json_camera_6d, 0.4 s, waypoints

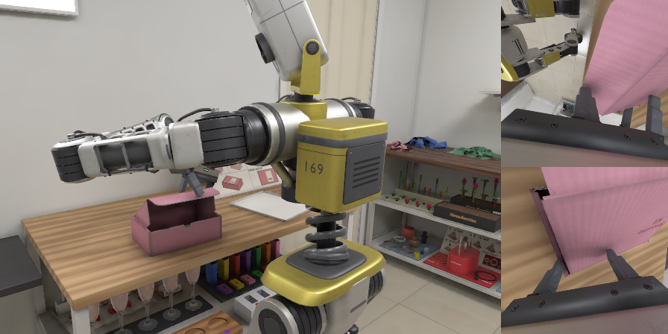R -190 105 1247, -31 95 3, -76 -23 -61, 80. L -147 69 1086, 45 84 30, -57 1 82, 0. Base. Camera 505, 1 -97 -24
{"right": {"position": [-0.190, 0.105, 1.247], "rotation": [0.577, 0.209, -0.790, -0.757, -0.227, -0.613], "gripper": 0.080}, "left": {"position": [-0.147, 0.069, 1.086], "rotation": [-0.688, 0.538, -0.487, -0.572, 0.012, 0.820], "gripper": 0.000}, "base": [0.000, 0.000, 0.000]}

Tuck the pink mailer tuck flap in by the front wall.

{"right": {"position": [-0.189, 0.113, 1.247], "rotation": [0.581, 0.205, -0.788, -0.753, -0.231, -0.615], "gripper": 0.080}, "left": {"position": [-0.149, 0.079, 1.091], "rotation": [-0.740, 0.520, -0.426, -0.579, -0.170, 0.797], "gripper": 0.000}, "base": [0.000, 0.000, 0.000]}
